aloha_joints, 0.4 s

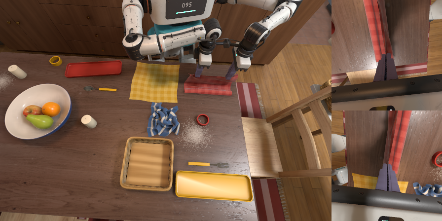R joints 91 11 -79 95 92 -101 12, 404 13 107, 0 0 -100, 96 -29 0, 2. L joints 100 39 -91 101 99 -94 -45, 454 166 105, 0 0 -100, -96 29 0, 2. Torso joints 231. Base. Camera 866 -285 754, -41 12 -90, 24 97 2
[1.752, 0.688, -1.589, 1.768, 1.733, -1.637, -0.784, 0.01, 1.588, 0.184, -1.371, 1.660, 1.609, -1.770, 0.208, 0.01, 0.231, 0.000, 0.000, 0.000]

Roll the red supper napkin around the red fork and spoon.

[1.729, 0.587, -1.590, 1.582, 1.704, -1.633, -0.870, 0.00, 1.584, 0.195, -1.380, 1.533, 1.576, -1.764, 0.066, 0.00, 0.231, 0.000, 0.000, 0.000]
